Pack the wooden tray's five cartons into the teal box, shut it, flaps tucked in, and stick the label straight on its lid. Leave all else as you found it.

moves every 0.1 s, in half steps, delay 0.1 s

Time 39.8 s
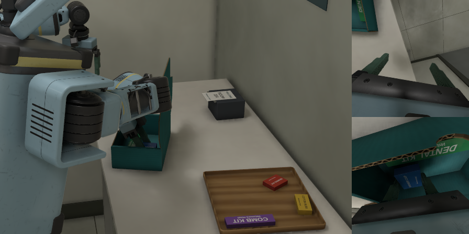C526 R479727656547588495511500599053e486651594 L419683719500600500404500527110e350634686

R500512500
hold
hold
hold
R502500501500500500514
hold
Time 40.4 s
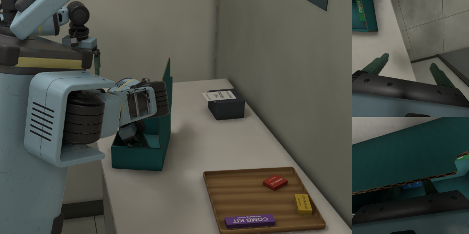C526 R478731656546588495511500599053e484654594 L419684719500600500404500527110e350634686

hold
hold
R500490500
R501474498
R500448494
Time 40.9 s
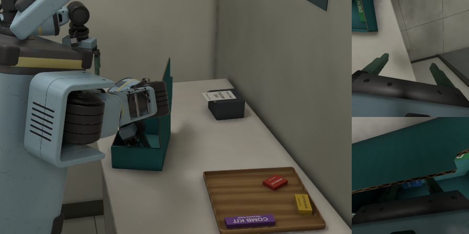C526 R479730656547588495510500599067e485653594 L419684719500600500404500527110e350634686

R497420487499498502500
R496404474498494506500e552436483
R496400453497490510500e565432472
R496410431497484512500e576440456
R495428410496478515500
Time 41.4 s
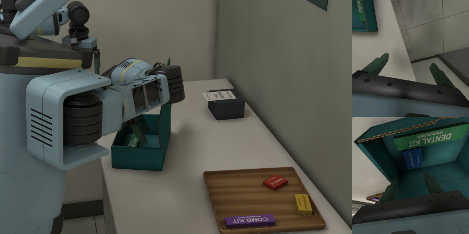C526 R478712652544590497507500600067e497640590 L419684719500600500404500527110e350634686

R497448396495474517500
R501466386495470517500
R510482383498466516500
R522490386500460515500e575486387
R544494396502456509500e569484373
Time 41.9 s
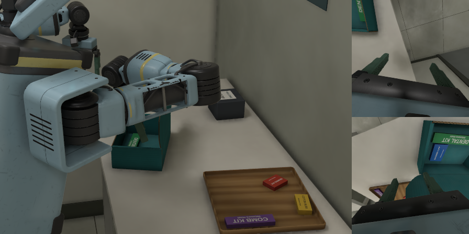C526 R478696622530595505480501598067e519632568 L419684719500600500404500527110e350634686

R569494411505454503500e559488356
R590496435509458498500e546492351
R607498462510468492500
R617498487509480488500
R623500504510492486500
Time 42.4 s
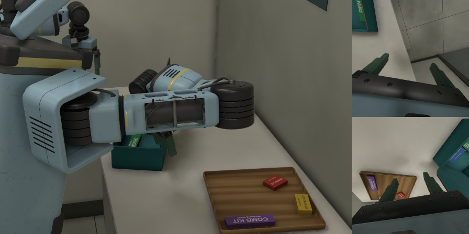C526 R495694603524595520446496584067e533629531 L419684719500600500404500528110e350634686

R624504514510502486500
R623510520507506487500e500502467
R620512523507504489500e499500487
R619518525504502491500e499504496
R618524525e500510508
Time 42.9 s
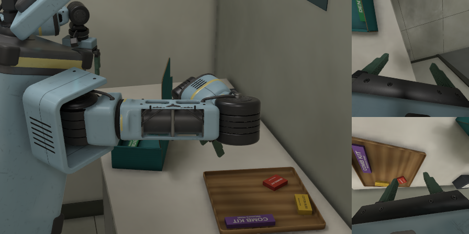C526 R529696605534590529443496582067e534630517 L419684719500600500404500528110e350634686

R615528526501498496500e500510516
R612538523499496496500e501516527
R609540525497494495500e499518535
R600552522497492497500e498524545
R588558521498492499500
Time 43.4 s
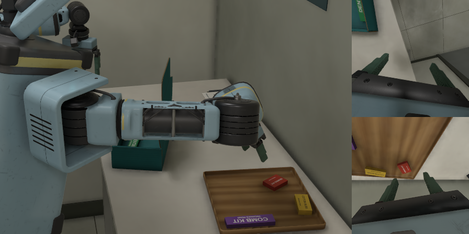C526 R560703611538588530441498581067e534634522 L419684719500600500404500528110e350634686

R562562514498494499500
R533550509500496500500
R511532505500498500500
R501514502
hold
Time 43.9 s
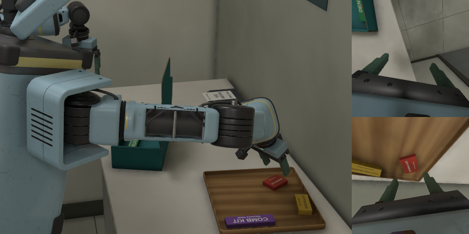C526 R578717615536588530437500577067e532641531 L419684719500600500404500528110e350634686

hold
hold
hold
R501518504500498500497
R502534509500496500500
R502542507500498500497
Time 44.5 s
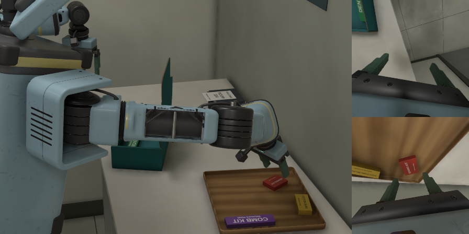C526 R578721615536588530436500577064e532642532 L419684719500600500404500527110e350634686

R503542505500498500500
R501538502500498500497
R499532502
R500518500500500500497
hold
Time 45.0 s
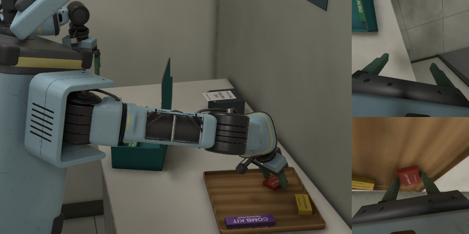C526 R578731616535588530435500576054e531648536 L419684719500600500404500528110e350634686

R500498500500500500497
hold
R500500500500500500497
hold
R500500500500500500497
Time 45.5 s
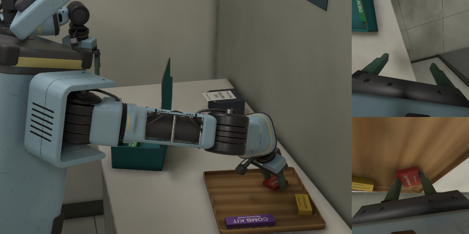C526 R578731617535588530435500576049e530649536 L419684719500600500404500527110e350634686

hold
R500500500500500500497
hold
R500496500
R496482499e505482495
R490462497501502498500
R470438494499504498500
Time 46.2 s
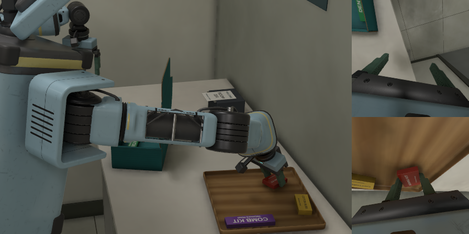C526 R578728616536588530435500576046e531647536 L419684719500600500404500528110e350634686

R447422490496506499500
R421422485494508498500
R402432480495508497500
R392444480494510498500e504466478
R386452478494512500500e502470492
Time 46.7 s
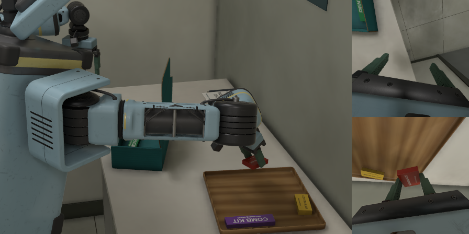C526 R562711613540588526439504579046e533637526 L419684719500600500404500527110e350634686

R382458475495512503500e501478498
R381464475497512505500e499484504
R379468474497512510500e499486510
R377472474496512514500e499490518
R374476475495514519500e500492525
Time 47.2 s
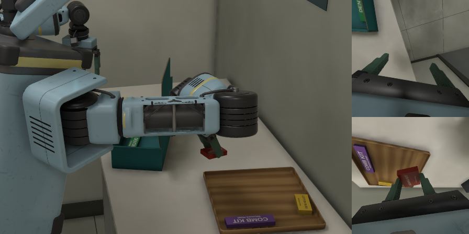C526 R527699606538591518449504586046e533630525 L419684719500600500404500527110e350634686

R373476481494514521500e496492538
R373478489493514517500e489492563
R374480500491516512500e482490590
R377480519486518507500e468490622
R386482538484518500500e450492642
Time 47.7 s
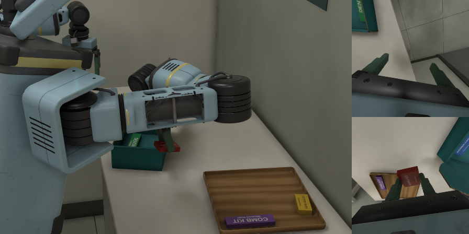C526 R493692603527596509461503592046e531628539 L419684719500600500404500527110e350634686

R404490566488522491500e430496647
R427502588493526486500e418502638
R456512604500528485500e417508612
R482526613504528485500e423518589
R504532619510528484500e425520573
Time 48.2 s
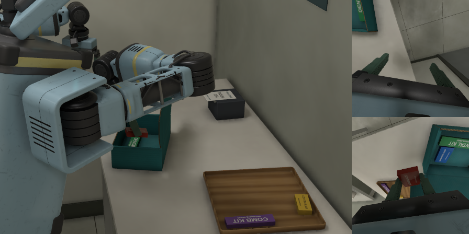C526 R473692625537593494485512598046e513628576 L419684719500600500404500527110e350634686

R514542618514528487500e428528562
R521548609516524488500e433534551
R524550595513520489500e437536541
R522548566510514492500
R515536537507506496500
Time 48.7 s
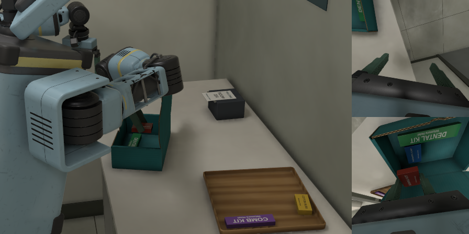C526 R477704653546589493509503600046e493636592 L419684719500600500404500528110e350634686

R510522517505502497500
hold
hold
hold
R504514501
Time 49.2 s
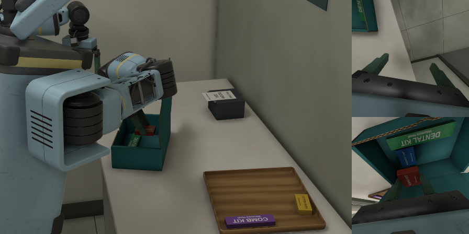C526 R478708656547588495511500599046e489639594 L419684719500600500404500527110e350634686

R506530502
R504554501500498500500
R502568501
R500564500
R500548500e487522501
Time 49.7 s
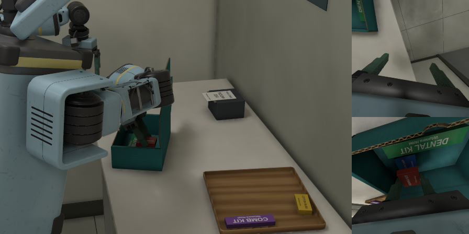C526 R479718657547588495511500599046e487646594 L419684719500600500404500527110e350634686

R500534500
R500524500
hold
R502506501500500500496
R502506501500500500508
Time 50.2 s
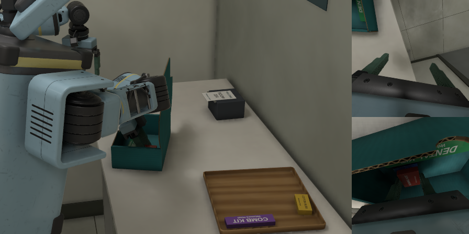C526 R479726657547588495511500599046e485650595 L419684719500600500404500527110e350634686

hold
hold
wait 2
R500504500499500502511
hold
hold
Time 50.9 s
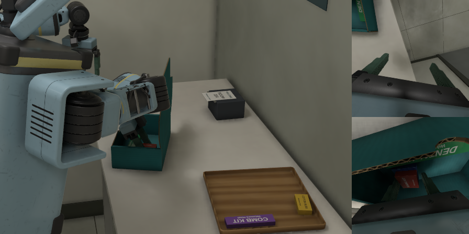C526 R479727657547588495511500599057e485650595 L419684719500600500404500527110e350634686

R501504498
R501494498
R501478496
R501452490501498502500
R498426475499496504500
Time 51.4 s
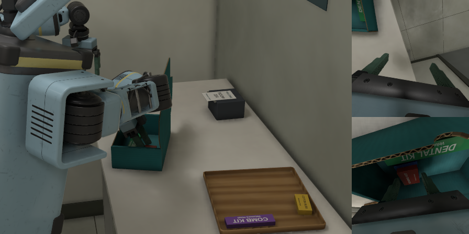C526 R479723656547588495510500599057e486649594 L419684719500600500404500528110e350634686

R496414451497492505500e560438475
R496416429494488509500e570438463
R497428410493486511500e576448448
R498446396491484512500e576462439
R503458387490482514500e574470431
